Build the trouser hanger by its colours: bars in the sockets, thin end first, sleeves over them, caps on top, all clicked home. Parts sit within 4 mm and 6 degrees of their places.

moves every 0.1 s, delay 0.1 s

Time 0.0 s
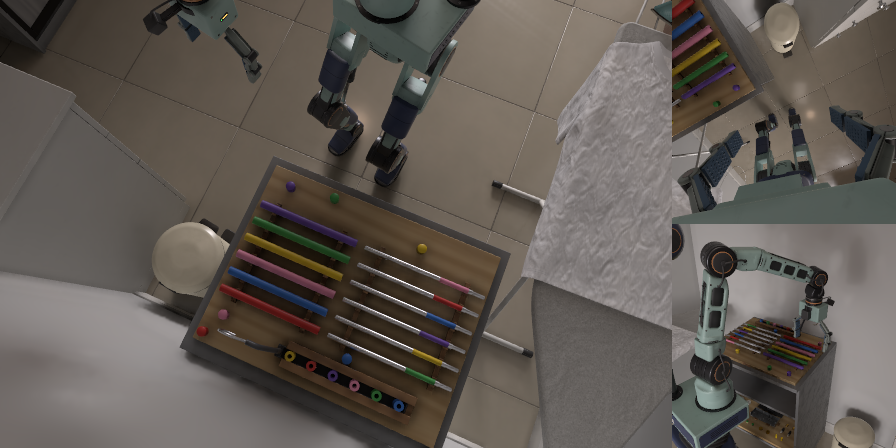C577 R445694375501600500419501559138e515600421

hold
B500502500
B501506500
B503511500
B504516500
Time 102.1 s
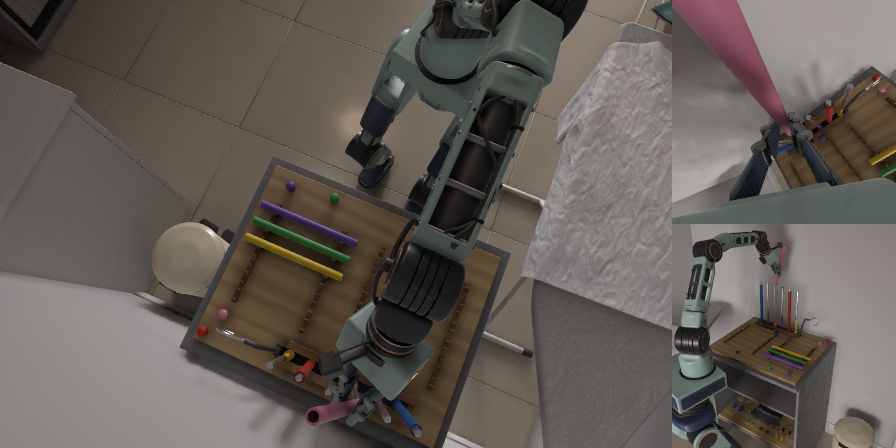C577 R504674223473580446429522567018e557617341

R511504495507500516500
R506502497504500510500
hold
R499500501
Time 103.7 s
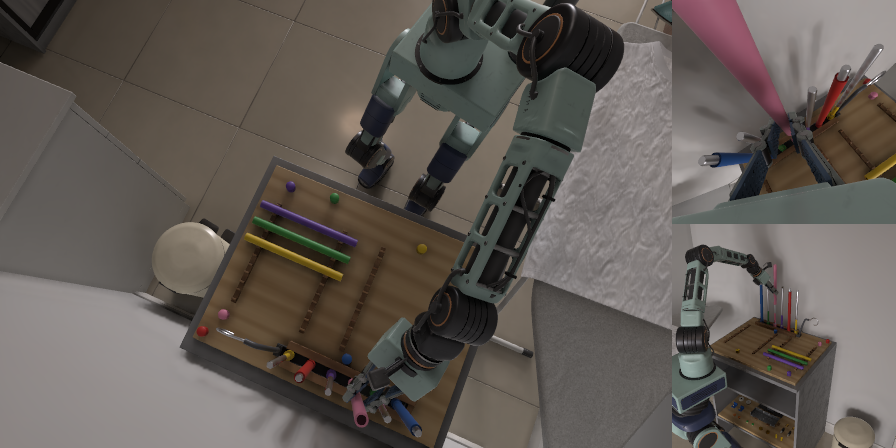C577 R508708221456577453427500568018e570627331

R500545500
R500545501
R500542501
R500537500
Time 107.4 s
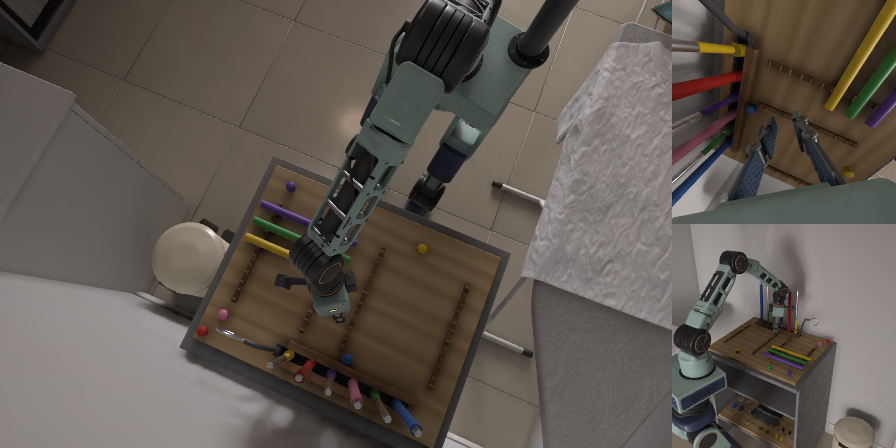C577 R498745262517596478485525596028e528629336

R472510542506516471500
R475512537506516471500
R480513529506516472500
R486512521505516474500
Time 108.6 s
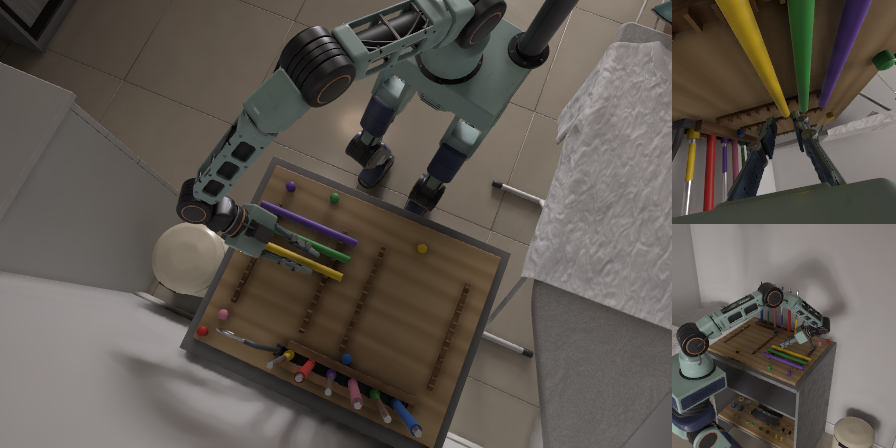C577 R481753286571564470540500592028e491657346

R500520501
R500523500
R500519500
R500513500
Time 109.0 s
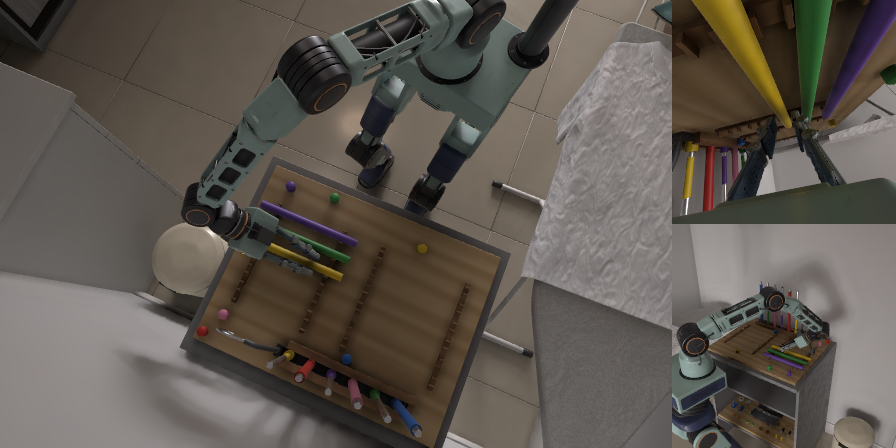C577 R481761286571564470539500592028e490662345

R500509500
R500505500e502503496
R500503500
hold
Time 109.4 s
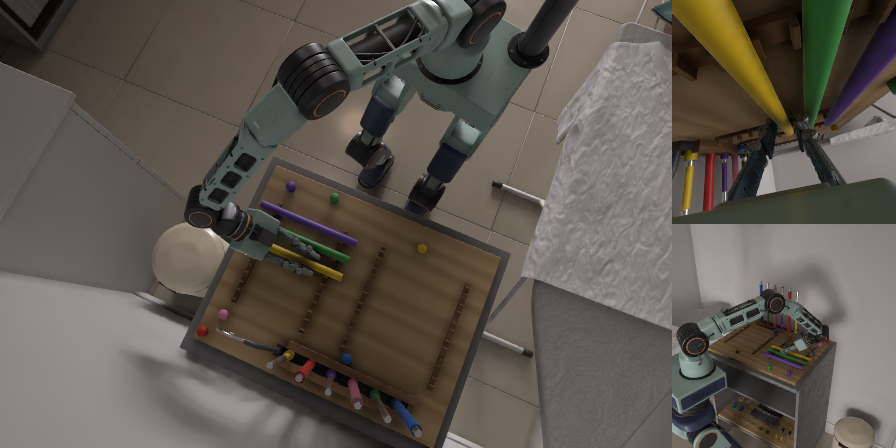C577 R481764287571564470539500592028e489665344

hold
R500500500500499500487
hold
hold
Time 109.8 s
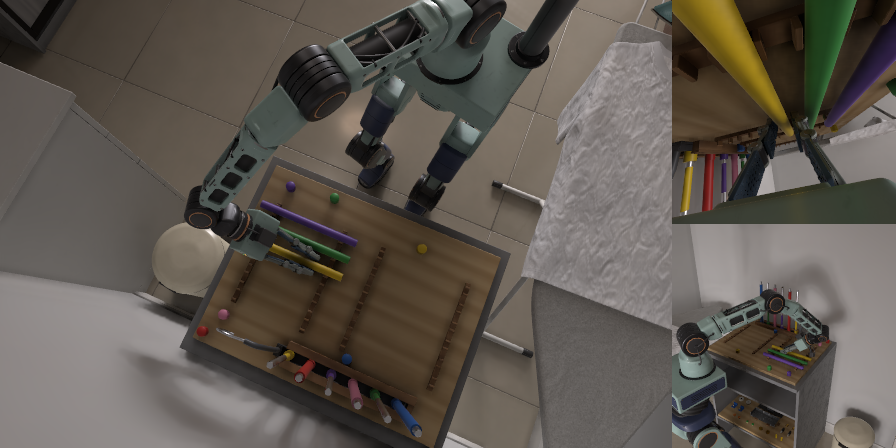C577 R481765287571564470539500592021e489666344

hold
hold
R500499501500500500495
hold
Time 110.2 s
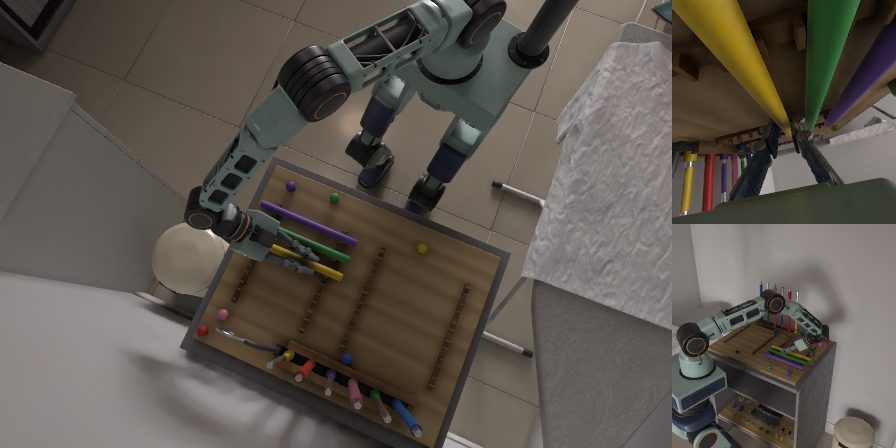C577 R481765286571564470539500592018e489666344

hold
hold
R501489501499500501500
R500476500498498503500
R499463497495493510500
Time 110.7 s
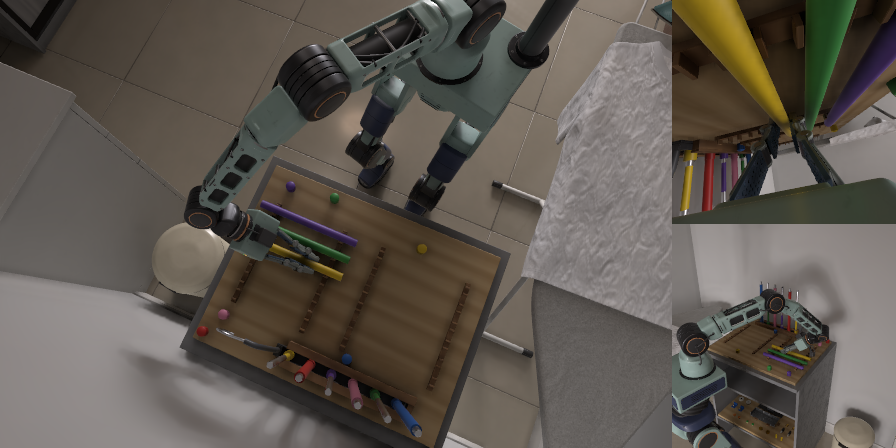C577 R481763287571564470539501592018e490664344

R498457493491488517500
R496448488488485522500
R495443484487484523500
R494440480488484522500
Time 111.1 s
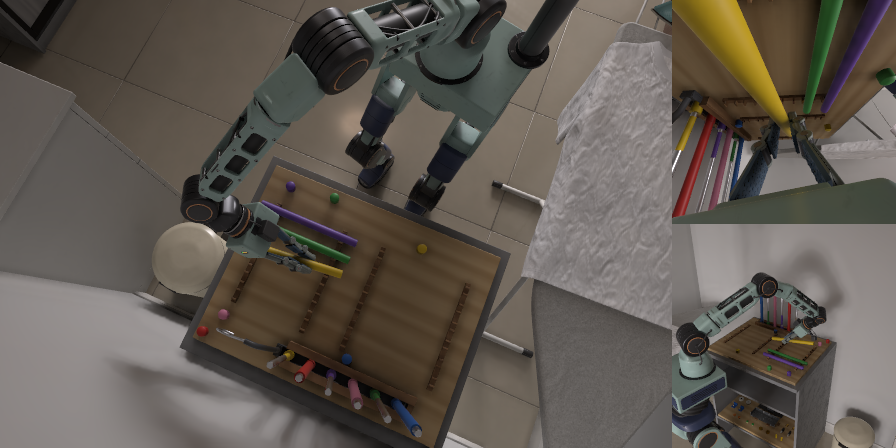C577 R480744284559575470522521595018e499644346

R494440477488485520500
R494441475489486519500
R492441474489487519500
R492443473489487519500
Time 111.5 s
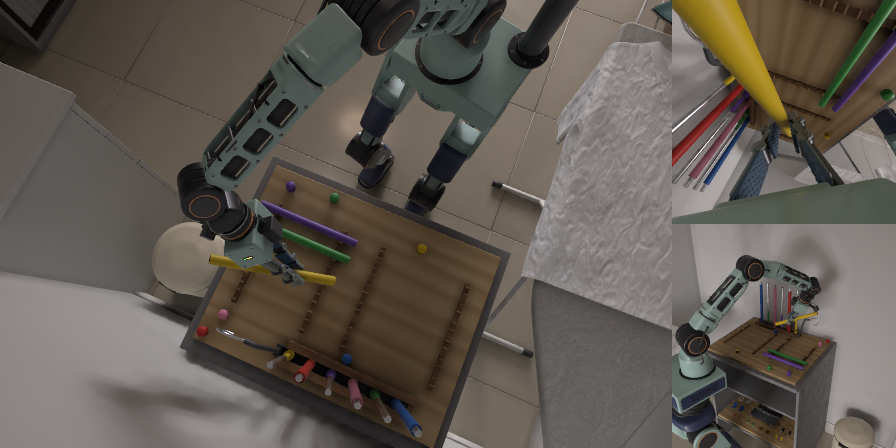C577 R478718274540586467490540591018e512627350

R491443471489487519500
R491444468488486520500
R491445467487486521500
R490448466487485522500
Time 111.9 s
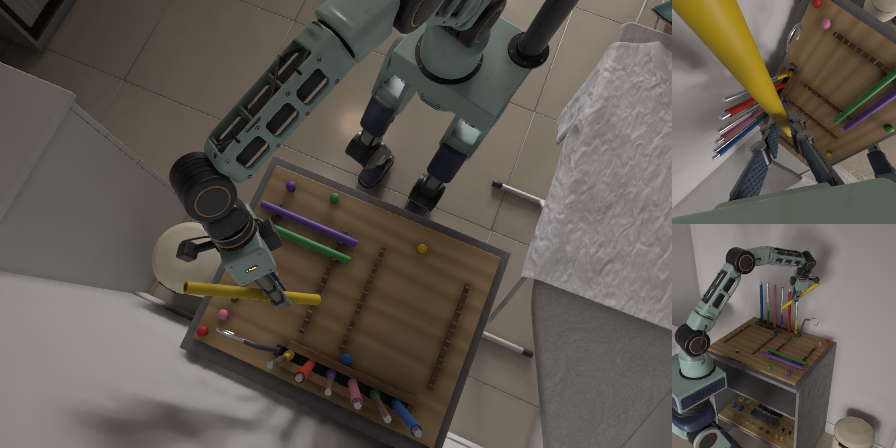C577 R474693262521588459459547578018e519620353

R489453466486484523500
R488464466485483524500
R489475469486484524500
R491488476488487520500
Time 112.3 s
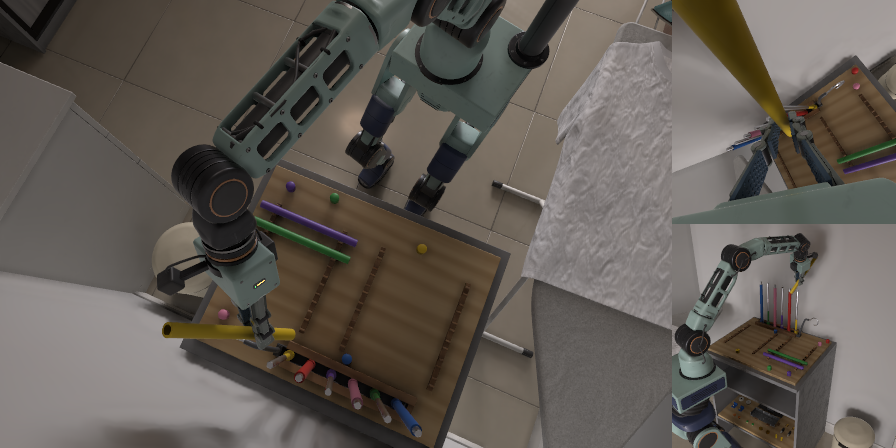C577 R469673247503583444427540555018e523618353

R494497483490490515500
R496501492494494509500
hold
hold
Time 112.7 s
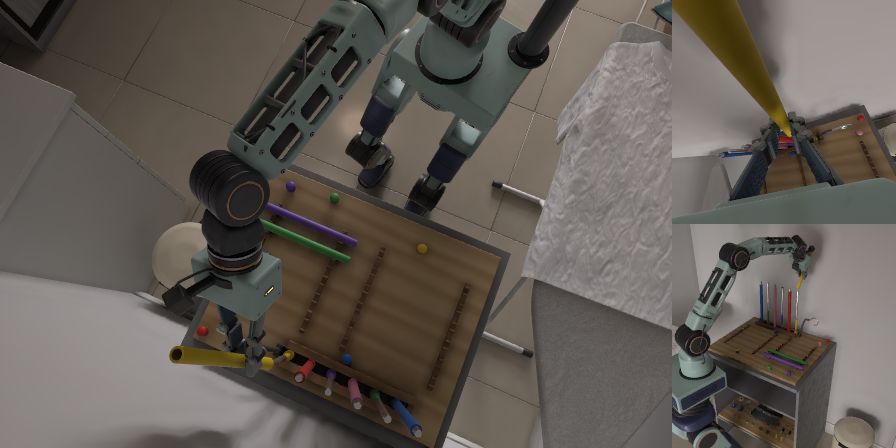C577 R466670239495573432411528537018e524616355

hold
hold
R500503499
R500506499
R500507499
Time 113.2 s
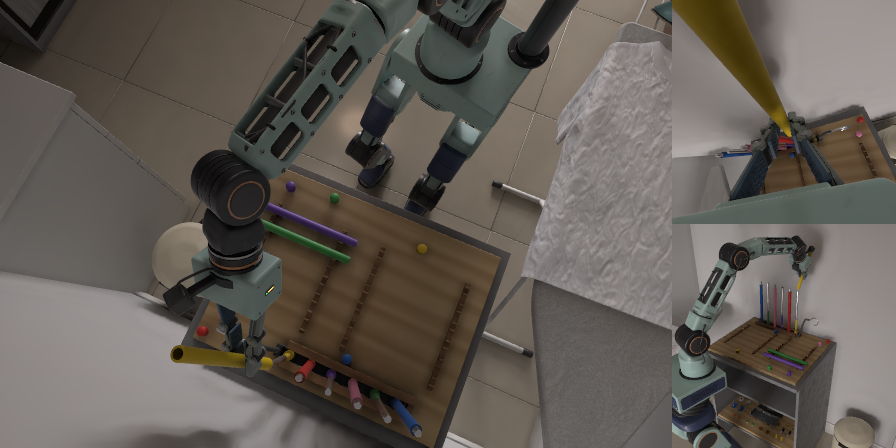C577 R466670239494573432411527537018e524616355

R500506500
R501504499
R502503499
R503502499
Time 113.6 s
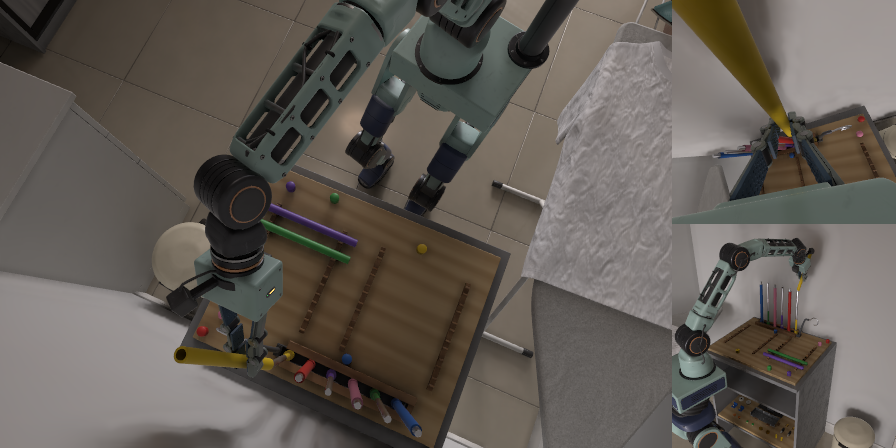C577 R467673238495573432411528537018e523616355

R504501499500500502500
R507501497503500508500
R511501495506500513500
R513501494507500516500
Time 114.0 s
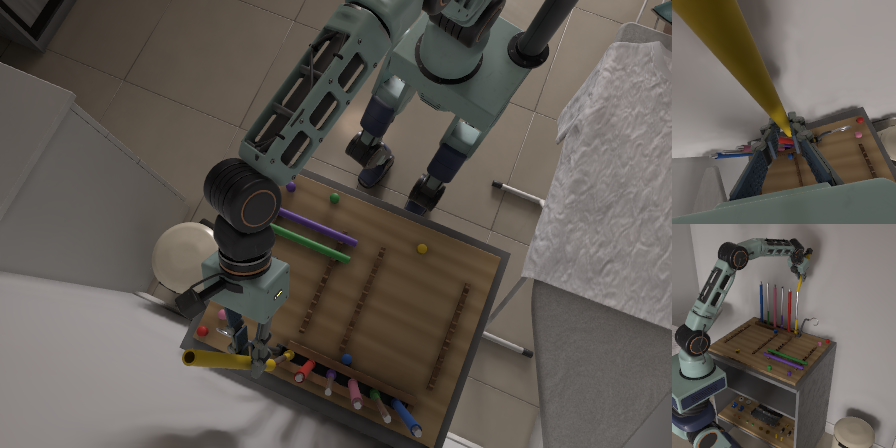C577 R468674238491574433410522537018e526615355

R511502496506500516500
R507502498504500510500
hold
hold
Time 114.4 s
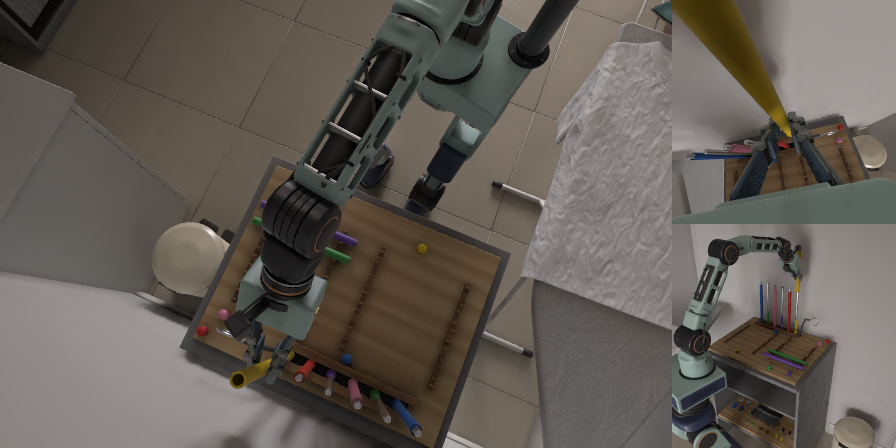C577 R473675236475576440408500538018e535613352

R499500500
R500502500
R500512500
R500525500
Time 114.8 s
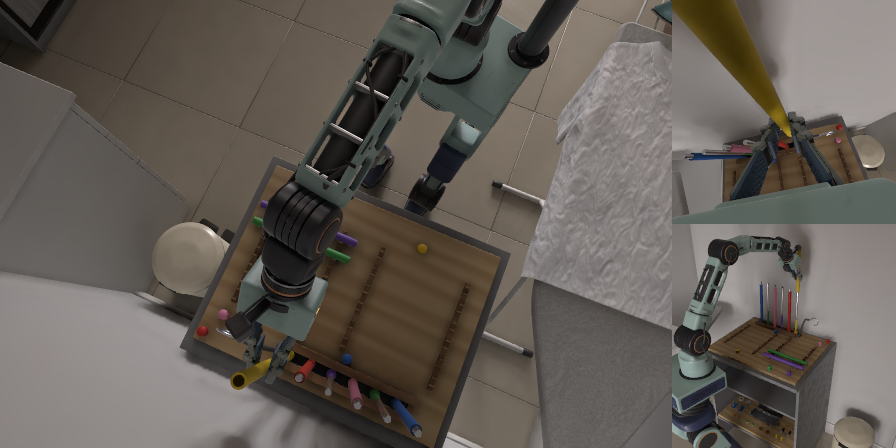C577 R473675236475576440408500538018e535613352

R500538500
R500546500
R500549500
R500549500
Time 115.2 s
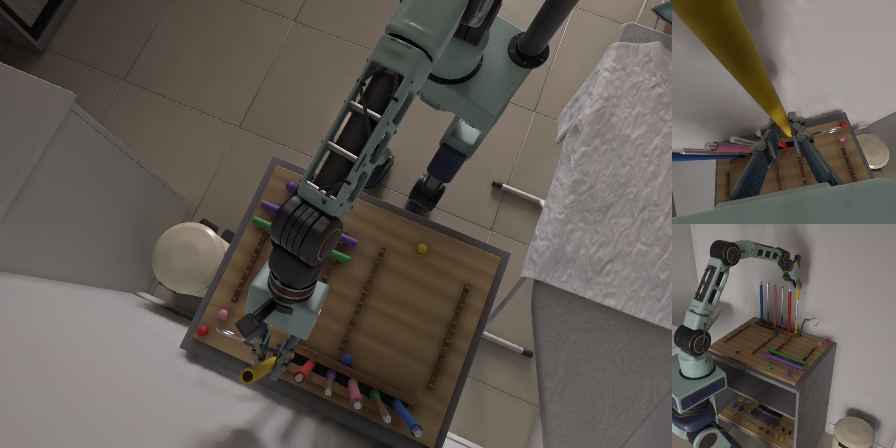C577 R473690236475576440408500538018e534615350

R500549500
R501549500
R500548501
R500548501
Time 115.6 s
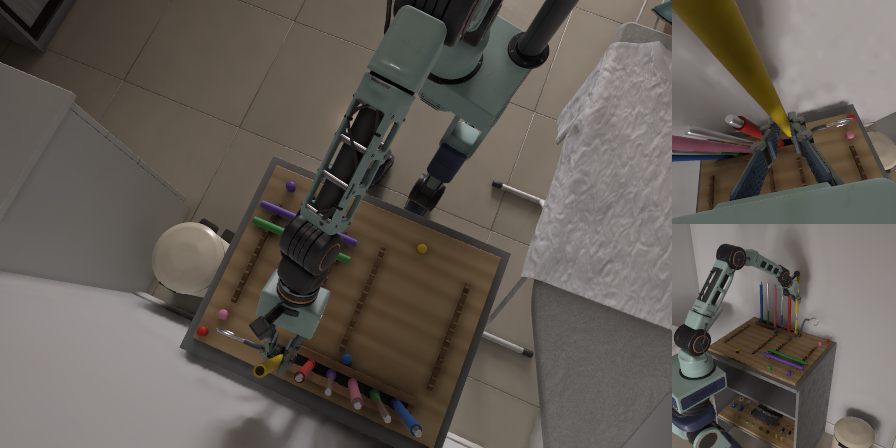C577 R473712236475576440408500538018e529620346

R500548500
R500546500
R500535500
R500523501
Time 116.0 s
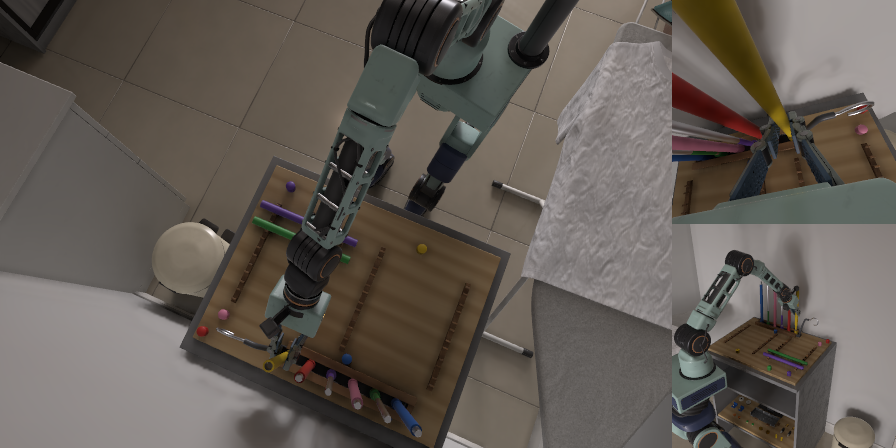C577 R473733236475576440408500538018e523628340

R501514501
R501508500
R500504500
hold
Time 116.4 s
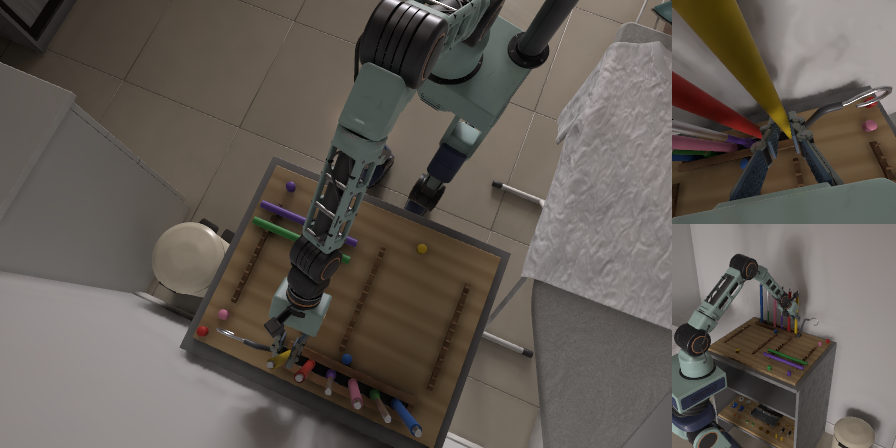C577 R473740236475576440408500538018e520631338

hold
R500501500500500500510
hold
hold
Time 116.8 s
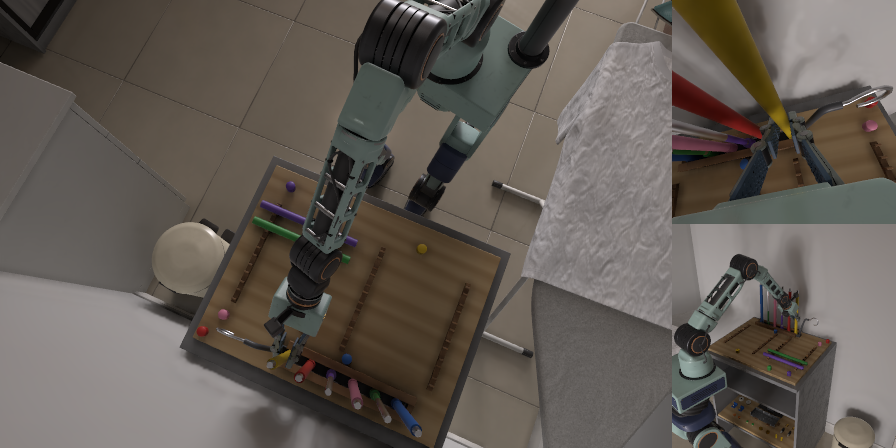C577 R473740236475576440408500538018e520631338

R500500500
R501500503
R504500509
R507499516501501499500
